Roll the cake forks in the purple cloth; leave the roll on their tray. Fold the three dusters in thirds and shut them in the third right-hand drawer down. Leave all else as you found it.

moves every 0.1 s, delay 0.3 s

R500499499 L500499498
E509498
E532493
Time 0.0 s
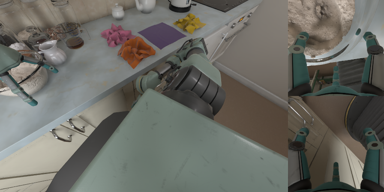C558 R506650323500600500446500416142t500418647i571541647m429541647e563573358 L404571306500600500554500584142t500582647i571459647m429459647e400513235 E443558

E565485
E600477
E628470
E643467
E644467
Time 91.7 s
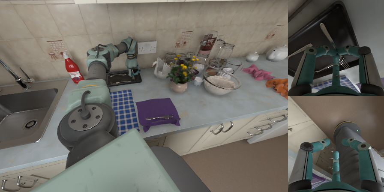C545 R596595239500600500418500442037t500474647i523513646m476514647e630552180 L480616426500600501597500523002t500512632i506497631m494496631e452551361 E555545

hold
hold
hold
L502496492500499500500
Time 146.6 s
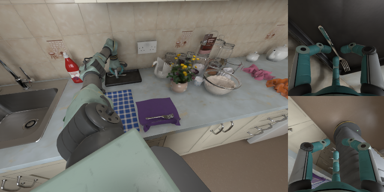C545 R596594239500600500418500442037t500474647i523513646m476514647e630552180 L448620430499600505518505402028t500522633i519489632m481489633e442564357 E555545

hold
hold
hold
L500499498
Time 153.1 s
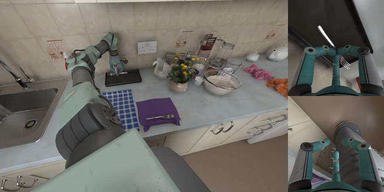C545 R596594239500600500418500442037t500474647i523513646m476514647e630552180 L454609420499600500508500400002t500511632i507496631m493496631e430553352 E555545

L505495487500505499500
L506496483500509499500
L509495479500514500500e491485494
L513494478501518500500e491474495
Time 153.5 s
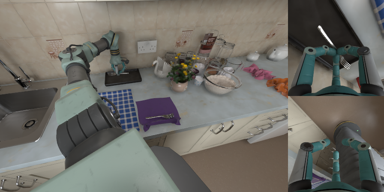C545 R596592239500600500418500442037t500474647i523513646m476514647e630550180 L456606416500600499502499400002t500511632i507496631m493496631e429548351 E555545

L515496477501519500500
L515499478500520500500e497470496
L515499478500520500500e505484502
L515497478500520500500
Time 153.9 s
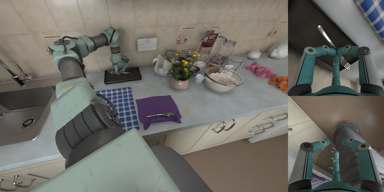C545 R596591239500600500418500442037t500474647i523513646m476514647e630548180 L460603410500600499486500401002t500511632i507496631m493496631e425539348 E555545

L516499478500520499500
L515496477500520499500
L515496478500520499500
L516497478500520499500
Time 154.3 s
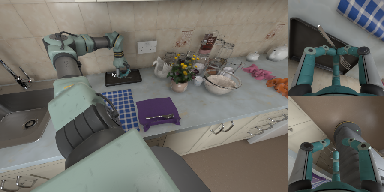C545 R596592239500600500418500442037t500474647i523513646m476514647e630549180 L466604402500600499460499409002t500511632i507496631m493496631e424534347 E555545

L516497479500520500500e498498500
L515497479500519500500
L515497479500519500500
L515499478500520500500
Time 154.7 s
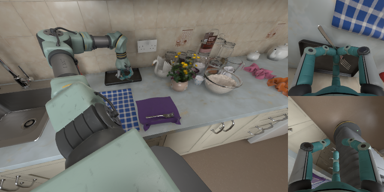C545 R596592239500600500418500442037t500474647i523513646m476514647e630549180 L472604396501600499441500419002t500511632i507496631m493496631e423531346 E555545

L516498478500520500500
L515497479500520500500
L514498480500520500500
L513499481500520500500
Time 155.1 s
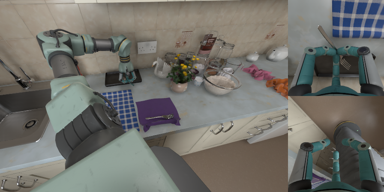C545 R596595239500600500418500442037t500474647i523513646m476514647e630551180 L477606389500600499424500435002t500511632i507496631m493496631e423533346 E555545

L513499481500520500500
L514499481500520499500
L514499481500520499500
L514499481500519500500
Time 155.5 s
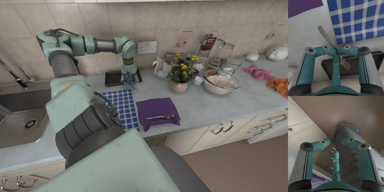C545 R596594239500600500418500442037t500474647i523513646m476514647e630551180 L482606383500600499410499455002t500511632i507496631m493496631e424533346 E555545

L513498481500519500500
L513499481500520500500
L513499481500520500500e508498505
L513499481500520500500
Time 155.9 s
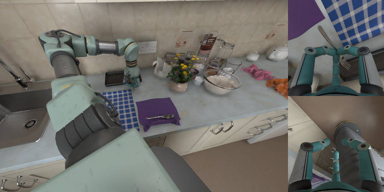C545 R596594239500600500418500442037t500474647i523513646m476514647e630551180 L488606376500600499402500481002t500511632i507496631m493496631e425534347 E555545

L513498481500520500500e506510506
L514499481500520499500e505524507
L513499481500520499500e505528507
L513499481500519500500e508545510
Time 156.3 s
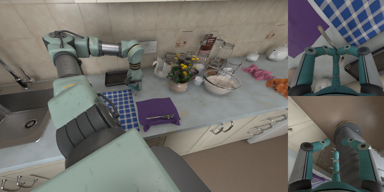C545 R596594239500600500418500442037t500474647i523513646m476514647e630551180 L492606371499600499400499502002t500511632i507496631m493496631e427535349 E555545

Re500501502 L512499481500520500500e509536508
Re500501502 L513499481500519500500e511516507
L512499481500520500500
L514499479500521500500
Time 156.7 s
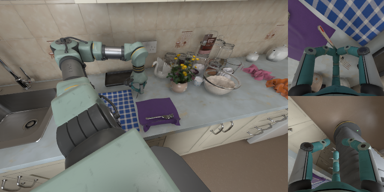C545 R596595239500600500418500442037t500474647i523513646m476514647e630552180 L497606365500600499403500526002t500511632i507496631m493496631e429547351 E555545

L518499475500525500500
L520499474500526500500
L517499477500523500500
L513500481500520499500
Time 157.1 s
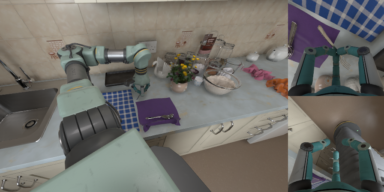C545 R596594239500600500418500442037t500474647i523513646m476514647e630551180 L501606360500600500410500544002t500511632i507496631m493496631e432543353 E555545

L511501482500520499500
L511501482500520499500
L511501481500520500500
L512501481500519500500
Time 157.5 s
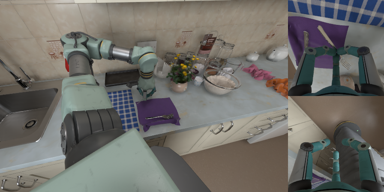C545 R596595239500600500418500442037t500474647i523513646m476514647e629551180 L506607353499600500426499567002t500511632i507496631m493496631e438535355 E555545

L512501481500519500500
L512501481499520500500
L512501481500520500500
L512501481500520500500
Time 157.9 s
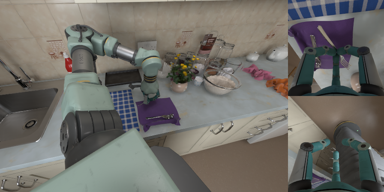C545 R596594239500600500418500442037t500474647i523513646m476514647e630551180 L511608346499600500447499585002t500511632i507496631m493496631e445529357 E555545

L511501481500520499500
L511501481500520499500
L512501481500520499500e525493503
L512501482500519500500e527493503
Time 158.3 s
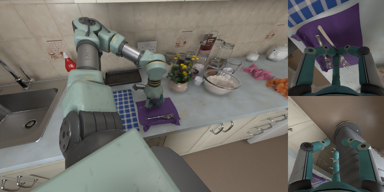C545 R596594239500600500418500442037t500474647i523513646m476514647e630551180 L516609340499600500469500595002t500511632i507496631m493496631e453524358 E555545

L512502481500519500500
L514506478500514500500
L517511475500508500500
L514516480
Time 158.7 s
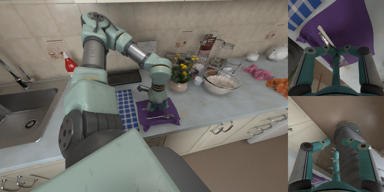C545 R596594239500600500418500442037t500474647i523513646m476514647e629551180 L520610334499600500492500600002t500511632i507496631m493496631e462521359 E555545

L508517488
L502513496e514503501
hold
hold
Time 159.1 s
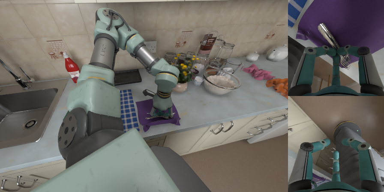C545 R596594239500600500418500442037t500474647i523513646m476514647e629551180 L524614327499600500499500600002t500511632i507496631m493496631e474521360 E555545

Lt500496498
hold
hold
hold
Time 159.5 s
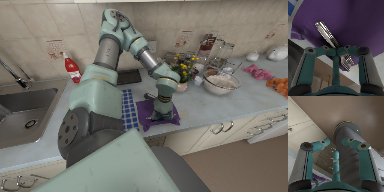C545 R596594239500600500418500442037t500474647i523513646m476514647e629551180 L525617327499600500499500600002t500511632i507496631m494496631e475521360 E555545

hold
L499499500
hold
L499499500
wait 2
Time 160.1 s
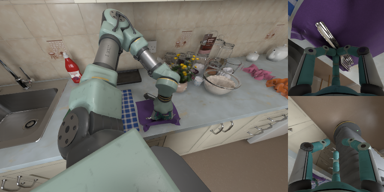C545 R596594239500600500418500442037t500474647i523513646m476514647e629551180 L525617327499600500499500600002t500511633i507495631m494496631e475521360 E555545

L497499501
L496499502
L495501502
L496502502
hold
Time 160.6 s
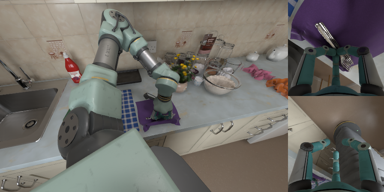C545 R596594239500600500418500442037t500474647i523513646m476514647e629551180 L524617328500600500499500600002t500511633i507495631m494496631e474521360 E555545

hold
hold
hold
Lt500497498i498502498m502502499
